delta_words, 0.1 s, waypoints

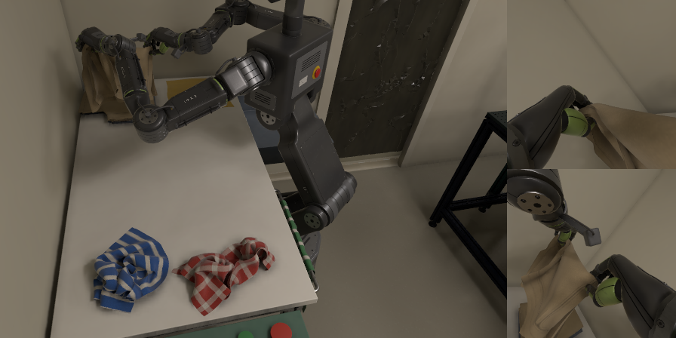R -328 641 1326, -58 77 29, -69 -64 33, 1, tips 17 45 121, 21 63 127, 3 59 126, -12 51 121, -28 53 109. L -527 633 1299, -51 76 40, 60 65 -47, 0, tips 20 -46 121, 20 -62 126, 4 -58 125, -12 -53 122, -28 -55 109. Base. Camera 1759, 4 66 75, 100 -6 0

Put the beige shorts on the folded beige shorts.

R left 6 down 22 away 2 ccw 1 close 1t505533478i499469486m502486493r500501501l500501500 L down 21 near 8 ccw 1t502466478i500529487m501511494r500500500l500499500 B500500500
